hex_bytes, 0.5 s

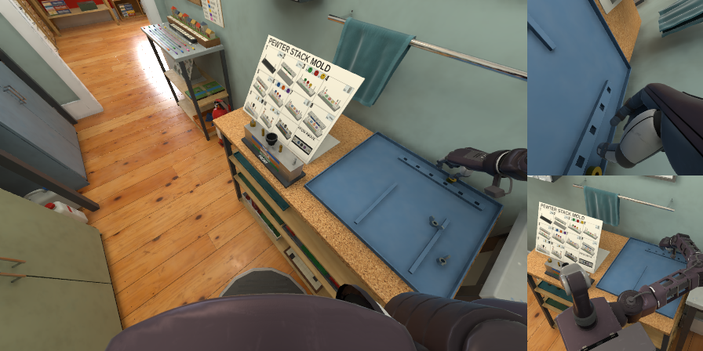R 569 443 324, 32 93 17, -47 0 88, 15, tips 13 20 104, 13 58 105, 6 37 62, -8 34 55, -18 32 50. Base. Camera 506, 0 82 57, 100 0 0

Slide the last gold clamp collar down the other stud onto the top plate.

6556CC9997B6791742D00800800800800800800800800800800800800800800800800800800
